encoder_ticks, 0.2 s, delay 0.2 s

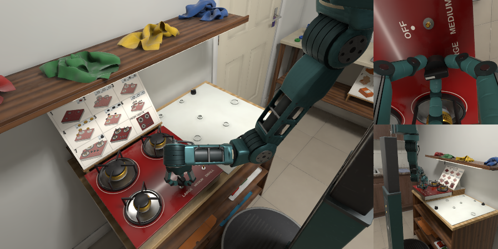R joints -57 17 89 -42 -111 -90, 345 282 110, 1 0 -100, -68 73 -1, 29, tips 0 -23 152, 20 12 152, -20 11 152. Torso joints 783. Base. Camera -42 585 834, 55 -50 -67, -71 -70 -6
1397,2244,3058,1567,787,1028,29,0,-23,152,20,12,152,-20,11,152,783,0,0,2048

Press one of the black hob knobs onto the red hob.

1389,2246,3045,1570,793,1038,15,0,-14,148,8,1,146,-8,4,146,783,0,0,2048
